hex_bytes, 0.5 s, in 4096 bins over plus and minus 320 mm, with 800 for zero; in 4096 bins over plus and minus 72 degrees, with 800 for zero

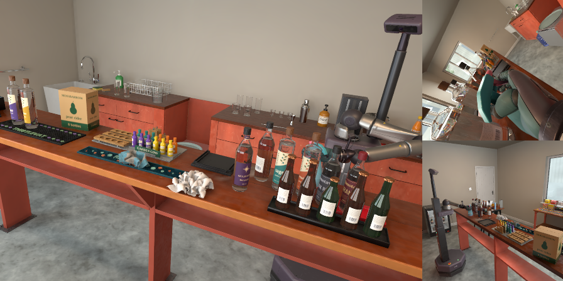R 508 506 1269, -84 -1 -55, -54 10 83, 46, tips 16 21 124, 21 83 126, 5 81 125, -13 83 121, -27 87 109. Base. Camera 674, 3 35 93, 100 -9 0

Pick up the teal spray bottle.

7DA8127D87F47E777657480C7F17FC8007DE8038027F08018008008007F8801800800800800
